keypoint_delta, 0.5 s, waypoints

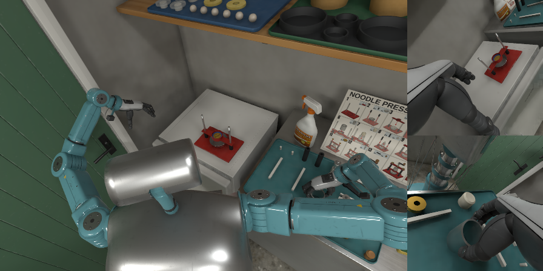R 321 928 417, 0 100 0, -99 0 13, 50, tips 15 12 124, 24 78 126, 7 78 126. L -397 715 732, 0 100 0, -84 0 -54, 96, tips 15 12 123, 21 -106 124, 4 -106 125. Base. Camera 986, -12 76 64, 99 15 0

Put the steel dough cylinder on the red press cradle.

R500494500482500502518500498t501521497i499490499m500490497 L500499500 B500500500
